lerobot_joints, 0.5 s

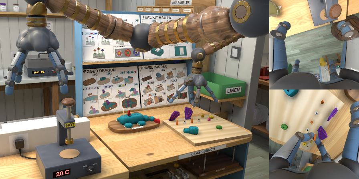R joints 81 92 -123 115 77 -59 86, 494 -503 991, 0 0 -100, 65 -76 -1, 6, tips 0 -12 179, 137 0 164, 0 13 179, -137 0 164. L joints -24 75 70 98 -77 -111 21, 675 448 1257, 0 0 -100, 0 -100 0, 195, tips 0 110 179, 110 0 179, 0 -110 179, -110 0 179. Torso joints 524. Base. Camera -66 1056 1490, 51 -82 -26, -84 -54 4
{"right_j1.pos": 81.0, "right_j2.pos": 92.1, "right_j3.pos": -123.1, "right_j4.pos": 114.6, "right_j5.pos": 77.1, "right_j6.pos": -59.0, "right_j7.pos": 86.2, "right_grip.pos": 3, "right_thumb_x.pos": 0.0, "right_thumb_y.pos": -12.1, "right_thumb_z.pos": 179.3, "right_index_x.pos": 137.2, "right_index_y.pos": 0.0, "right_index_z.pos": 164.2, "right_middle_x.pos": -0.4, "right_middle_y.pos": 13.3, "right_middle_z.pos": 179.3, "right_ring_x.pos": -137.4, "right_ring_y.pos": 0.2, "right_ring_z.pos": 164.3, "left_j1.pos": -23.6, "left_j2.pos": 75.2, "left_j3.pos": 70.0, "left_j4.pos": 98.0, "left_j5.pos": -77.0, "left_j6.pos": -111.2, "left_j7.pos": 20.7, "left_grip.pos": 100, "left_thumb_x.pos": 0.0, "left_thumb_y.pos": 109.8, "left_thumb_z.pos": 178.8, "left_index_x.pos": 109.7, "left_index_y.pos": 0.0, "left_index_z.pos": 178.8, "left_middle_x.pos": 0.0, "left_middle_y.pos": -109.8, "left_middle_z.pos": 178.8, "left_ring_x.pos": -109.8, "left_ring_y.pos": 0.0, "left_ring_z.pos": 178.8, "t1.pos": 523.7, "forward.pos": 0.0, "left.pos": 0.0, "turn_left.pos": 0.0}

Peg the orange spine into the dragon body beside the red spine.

{"right_j1.pos": 67.4, "right_j2.pos": 89.1, "right_j3.pos": -119.1, "right_j4.pos": 108.7, "right_j5.pos": 78.7, "right_j6.pos": -62.2, "right_j7.pos": 91.2, "right_grip.pos": 0, "right_thumb_x.pos": 0.0, "right_thumb_y.pos": -8.9, "right_thumb_z.pos": 177.3, "right_index_x.pos": 136.9, "right_index_y.pos": 0.0, "right_index_z.pos": 164.4, "right_middle_x.pos": 0.2, "right_middle_y.pos": 9.0, "right_middle_z.pos": 177.3, "right_ring_x.pos": -137.3, "right_ring_y.pos": 0.2, "right_ring_z.pos": 164.4, "left_j1.pos": -23.6, "left_j2.pos": 75.4, "left_j3.pos": 69.8, "left_j4.pos": 98.1, "left_j5.pos": -77.2, "left_j6.pos": -111.4, "left_j7.pos": 20.5, "left_grip.pos": 100, "left_thumb_x.pos": 0.0, "left_thumb_y.pos": 109.8, "left_thumb_z.pos": 178.8, "left_index_x.pos": 109.7, "left_index_y.pos": 0.0, "left_index_z.pos": 178.8, "left_middle_x.pos": 0.0, "left_middle_y.pos": -109.8, "left_middle_z.pos": 178.8, "left_ring_x.pos": -109.8, "left_ring_y.pos": 0.0, "left_ring_z.pos": 178.8, "t1.pos": 521.3, "forward.pos": 0.0, "left.pos": 0.1, "turn_left.pos": 0.0}
